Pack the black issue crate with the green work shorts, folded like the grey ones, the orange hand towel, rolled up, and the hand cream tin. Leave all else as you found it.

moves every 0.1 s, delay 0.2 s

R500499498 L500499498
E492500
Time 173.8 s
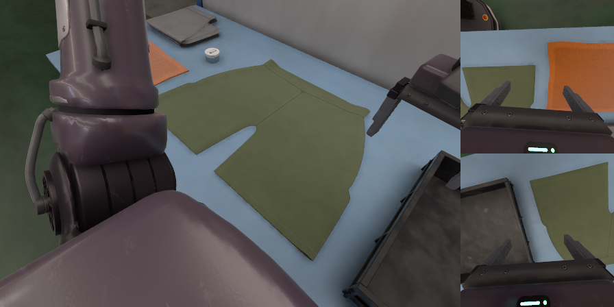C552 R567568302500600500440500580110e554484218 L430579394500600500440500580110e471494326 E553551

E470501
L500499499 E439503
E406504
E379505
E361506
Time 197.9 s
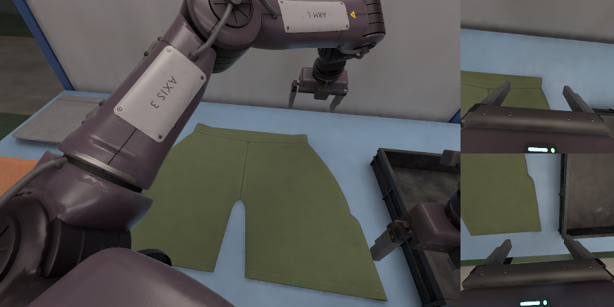C546 R575598284500600499599500486110e600505216 L559599394505594534599500486110e494524327 E540546

R499514499500500501477 L499514499500500500477e505518506
R498517499 L498516499500500501500
R499518499501500501482 L499517499500500501488
R499519498 L499517498
R498519498501501501492 L499517497500500500491
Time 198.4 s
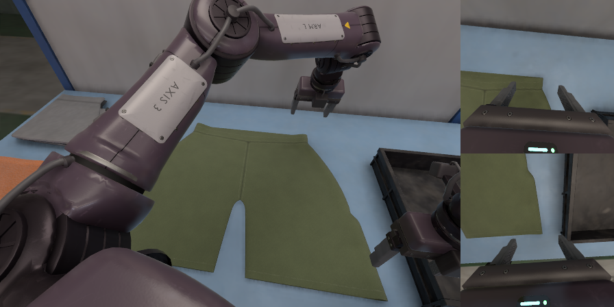C546 R574606283499600499599501486080e602508218 L559606394504594533599501486080e494528329 E540546

R498518498 L499518498
R498518499500500500491 L499518499500500501491
R498519499500500500500 L500517499e508520501
R499519499500500501491 L500518498500500501492e507521501
R499519499 L498518498
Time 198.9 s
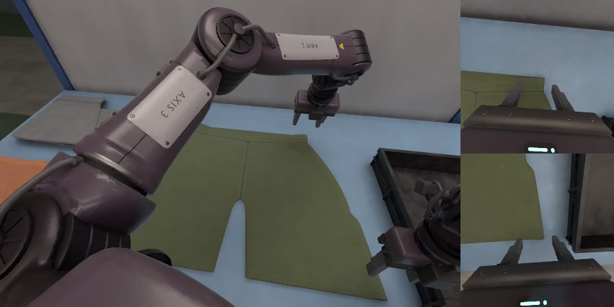C546 R574617283498600500599502486061e604513222 L559616394502594533599502486060e495534331 E540546

R499518499501500501500 L499517498
R499517498 L498515499
R498515499e501507507 L499514498500500501500
R498511500e499504507 L499511498
R500507499 L499508498
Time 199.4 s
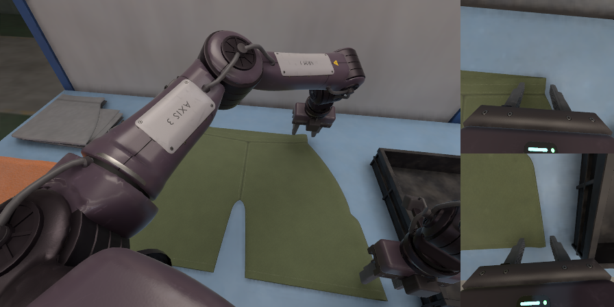C546 R574627283496600500599504486052e606519225 L559626394501594533599503486052e496541332 E540546

R499503499
R499500499
hold
hold
hold
hold
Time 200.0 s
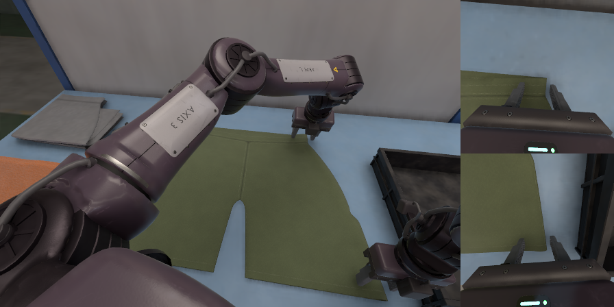C546 R573630283496600500599504486052e606520227 L559629394501594533599504486052e498543331 E540546

hold
R499499500
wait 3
R499501499 L499500499
R499502499 L499502499
R500502499 L498503499
R500502500 L498503500
R499503500 L499503500
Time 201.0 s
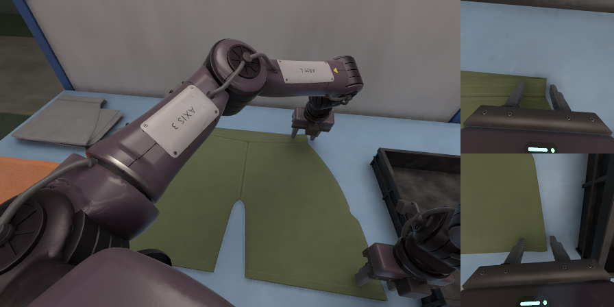C546 R573630283496600500599504486052e606520227 L559630394501594533599504486052e498544331 E540546

R499503499 L499503499
R500502499 L499502500
R500502499 L498501500
R499503499 L499502500
R499503499 L499503500
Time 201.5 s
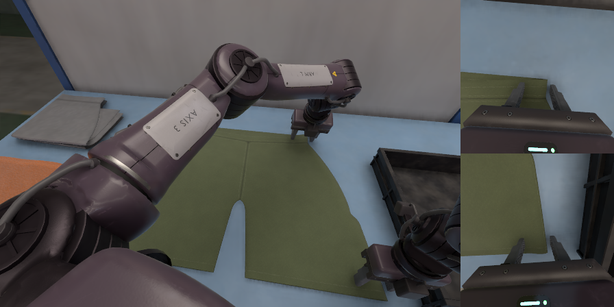C546 R573632283496600501599504486052e606521228 L559631394501594533599504486052e499545331 E540546

R499503499 L498504500
hold
hold
hold
hold
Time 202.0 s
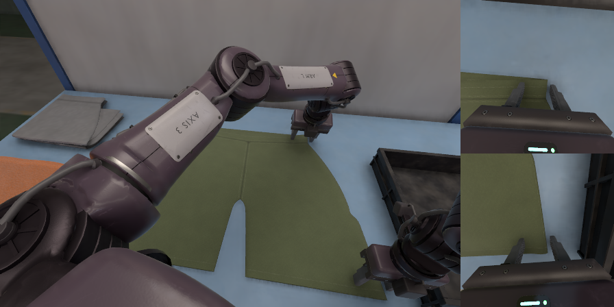C546 R574633284497600501599504486052e607522229 L560632395501594533599504486052e500546331 E540546

hold
L499504500
hold
R499503499500500501495 L498504500500501499494
R498502499 L497504500
R497502499500500500490 L496503500499500500489
R496503499 L495503500
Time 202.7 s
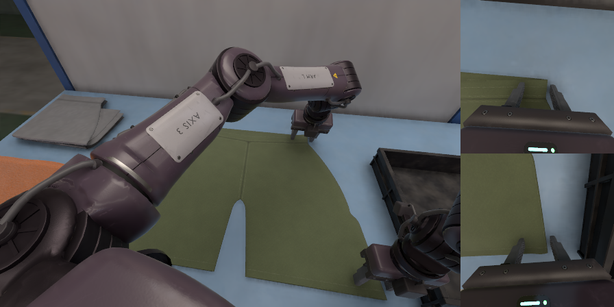C546 R574633284496600501599504486052e607522229 L560632395501594533599504486052e500546331 E540546

R495502499500500501484 L496503500500500499491
R495502499 L496503500
R496502499499500500495 L496503500500500500494
R496502499 L496503499
R497503499500500500494 L496503499500500499495
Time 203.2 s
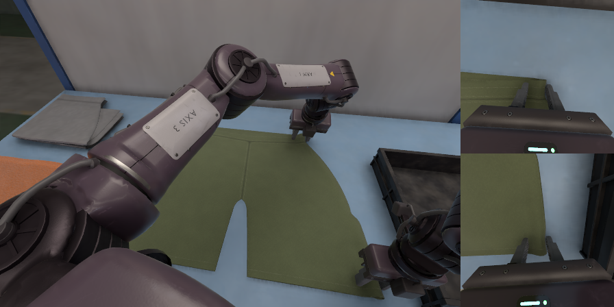C546 R572633284496600501599504485036e607522229 L558632395501594533599504486037e498545332 E540546

R496503499 L495503499
R497502499499500499495 L496504500500500500495
R497502499 L496503500
R497503499500500500495 L496503500499500500494
R497503498500500500500 L495503500
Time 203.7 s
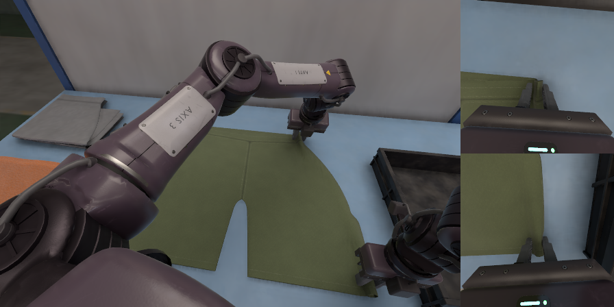C546 R571632284496600501599504485020e606522230 L557632396501594533599504486021e497545333 E540546

R497503498499500500494 L496503500500500500495
R496503498 L495503500
R497503499499500500495 L496504500500500500497
R497503499 L495503500
R496503499500500500494 L495503500
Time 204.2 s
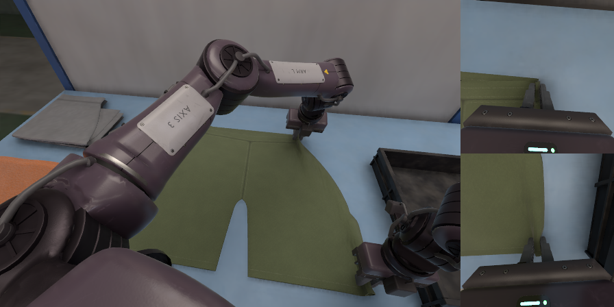C546 R569632285496600501599504485013e606522231 L556631396501594533599504486010e495544333 E540546

R496503498500500500494 L495504500
R497502498
L496504499500500500500
R498503498
hold
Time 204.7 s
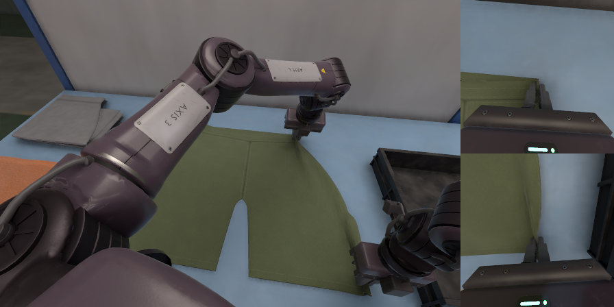C546 R568632285496600501599504485004e605522231 L555631396501594533599504486007e494544334 E540546

hold
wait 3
R499499499 L497502500
R499495499499500499500 L497500500499500500500
R499490500 L497497500499500499500
R498485500 L497494500500500498500
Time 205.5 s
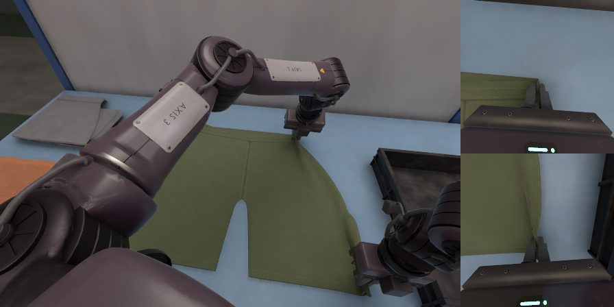C546 R568632285496600501599504485004e605522231 L554631396501594533599504486007e493544334 E540546

R497481500500500499500 L497491500501500497500
R497478500 L498488500501501496500
R496477500499500498500 L498488501500501496500
R496477500 L498488501500500497500
R494477501 L498489501500500497500
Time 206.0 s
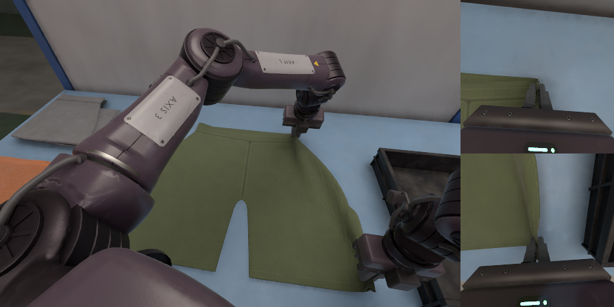C546 R567624285498600501599502485004e604518229 L553628396505594533599499485007e488541336 E540546

R494477501500500499500 L497489500500501497500
R493478501500500498500e490487501 L497488500501501497500
R492478501 L496488501501500496500
R491478502499500499500 L496489501500500496500
R490479502499500499500 L496489501500501497500
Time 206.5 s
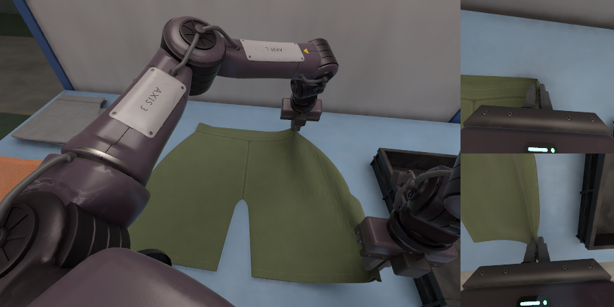C546 R564611286500600500599500485004e600511227 L552622397511594533599494484007e482537337 E540546

R490480502500500498500 L496489501500501497500
R489480502 L495489501501500497500
R488480502500500499500 L495489501501500496500
R488480502500500499500 L495489501500501496500
R487480502500500498500 L494490501500501497500
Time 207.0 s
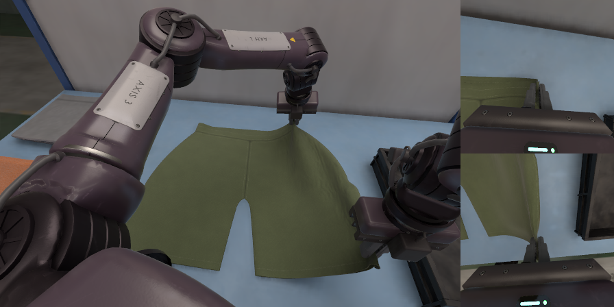C546 R559600288503600499599497485004e595505228 L550617398517593533598488483007e475535339 E540546

R486482502 L494490501500500497500
R487485502499500499500 L495491500500500497500
R490488501 L496493500
R493491500 L497495500501501499500
R495494499 L498496500501501499500
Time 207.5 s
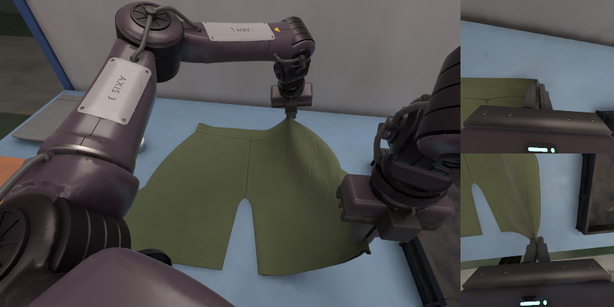C546 R552590290505600499599494485004e589501229 L548611399524591533597481483007e467533340 E540546

R497496499 L499497499500500499500
Re496497500
hold
hold
hold
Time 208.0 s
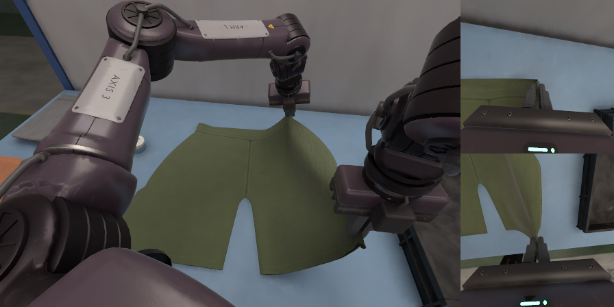C546 R549587290505600498599494485004e586499230 L547610400525591533596480482007e465533340 E540546

hold
R501500498
R501500497 L501499499
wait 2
R500499498500500499500
hold
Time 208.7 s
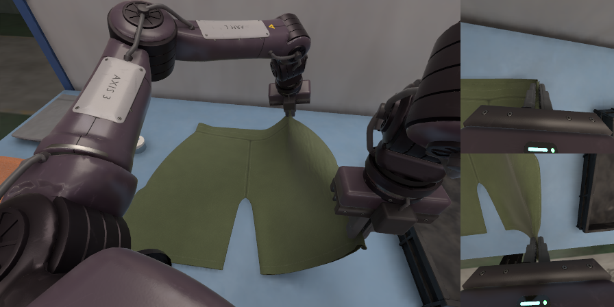C546 R549587290505600498599494485004e586499229 L547610400525591533596480482007e465533340 E540546

hold
B499502499
B495508497
B489516493
L497498499 B484524489
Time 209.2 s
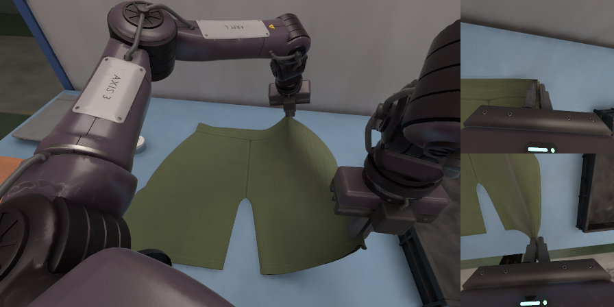C546 R549587290506600498599494485004e586499230 L547610400525591533596480482007e465533340 E540546

B480531486
B476538483
B472543480
B470548478
B467552476
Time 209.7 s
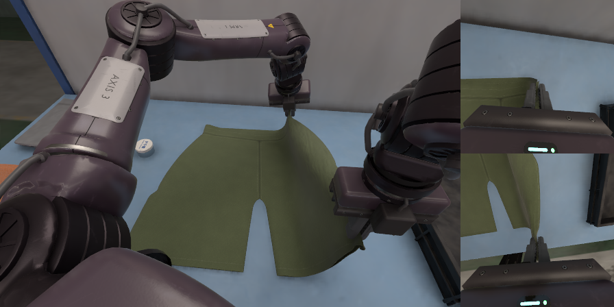C546 R549587290506600498599494485004e585499230 L546610400525591533596480482007e464533340 E540546

B466555475
B465556474
B464557474
B464557475
B465555475
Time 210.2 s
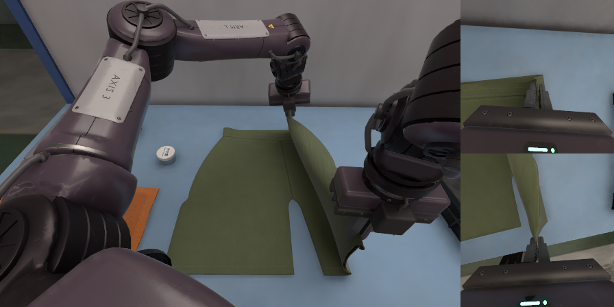C546 R549587290506600498599494485004e586499230 L547610400525591533596480482007e465533340 E540546

B467552476
B470548478
B473543481
B476537483
L501499498 B480531486
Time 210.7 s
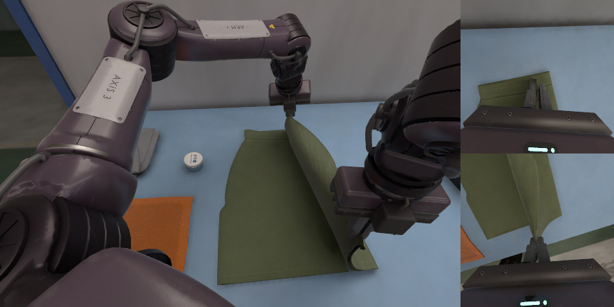C546 R550587290506600498599493485004e587499230 L547610400525591533596480482007e466533340 E540546

B485524489
B490516492
B494508496
hold
hold
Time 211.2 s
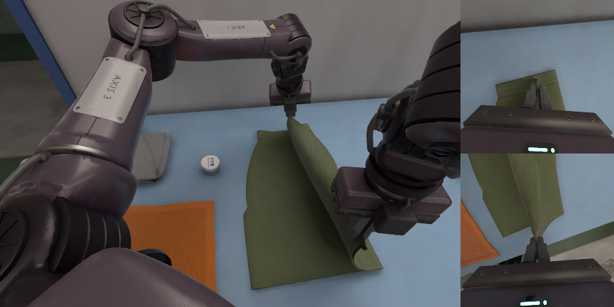C546 R550587290507600498599493485004e587499229 L548610400526591533596480482007e467533340 E540546

hold
hold
hold
hold
hold
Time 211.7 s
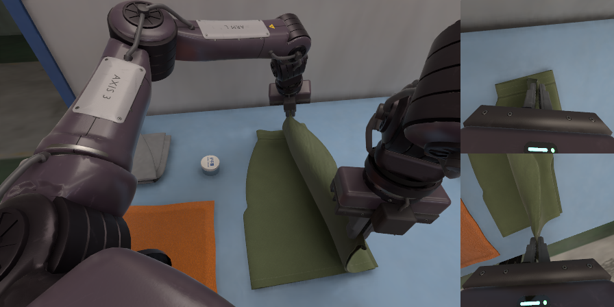C546 R549587290506600498599494485004e586499230 L547610400525591533596480482007e465533340 E540546

hold
hold
hold
hold
hold
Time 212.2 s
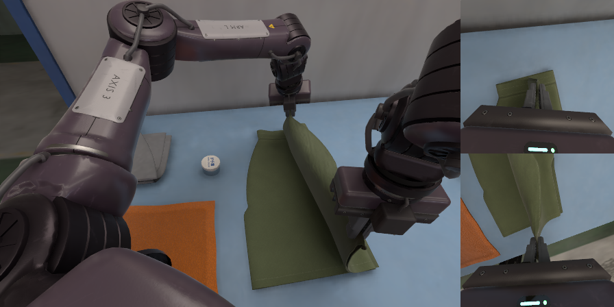C546 R549587290506600498599494485004e586499229 L547610400525591533596480482007e465533340 E540546

R498501498500499500500 L499500498500499500500
R497504498500498500500 L498501498500498500500
R495508499500497501500 L497503499500497501500
R493511499500495501500 L497504499500495501500
R491514498500494501500 L496505499499494501500
R490516498500494501500 L495506498499494502500
R488518498500493501500 L494507498499494502500
